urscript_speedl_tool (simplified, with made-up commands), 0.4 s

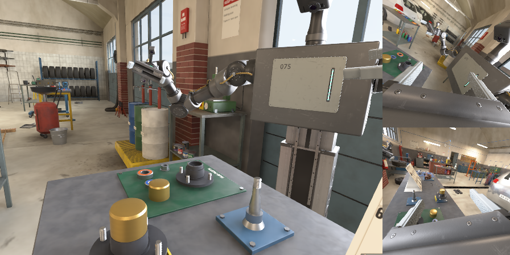R -157 -17 786, 12 7 -99, -91 -39 -14, 110. L 354 -43 468, -55 7 84, 76 -37 53, 110. Base. Camera 314, 1 21 98, 100 -3 0

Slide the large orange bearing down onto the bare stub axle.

right: speedl(in_tool([0.001, -0.001, -0.005, 0.00, 0.00, 0.00]), a=5)
right: rq_move(0)
left: speedl(in_tool([0.000, 0.000, 0.000, 0.00, 0.00, 0.00]), a=5)
left: rq_move(0)
set_base([-0.050, -0.002, 0.160])
